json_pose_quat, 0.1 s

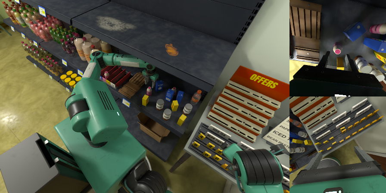R 357 -410 372, 41 -9 -91, -21 -98 0, 110. L 567 214 121, 0 0 -100, 16 -99 0, 52. Base. Camera 39 -248 916, 43 41 -81, 71 -70 2
{"right": {"position": [0.357, -0.410, 0.372], "rotation": [0.022, 0.971, -0.103, 0.213], "gripper": 0.110}, "left": {"position": [0.567, 0.214, 0.121], "rotation": [0.001, 0.997, 0.080, 0.001], "gripper": 0.052}, "base": [0.000, 0.000, 0.000]}

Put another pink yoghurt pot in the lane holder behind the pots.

{"right": {"position": [0.357, -0.410, 0.371]}, "left": {"position": [0.566, 0.215, 0.105]}}
